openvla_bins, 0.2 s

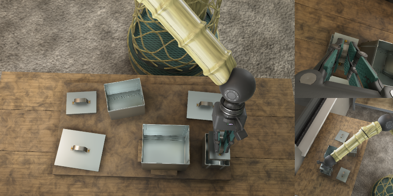R 218 131 984, -1 70 71, -100 -4 3, 13. Camera 1162, -1 -36 -93

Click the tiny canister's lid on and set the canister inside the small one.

131 132 137 128 129 130 0
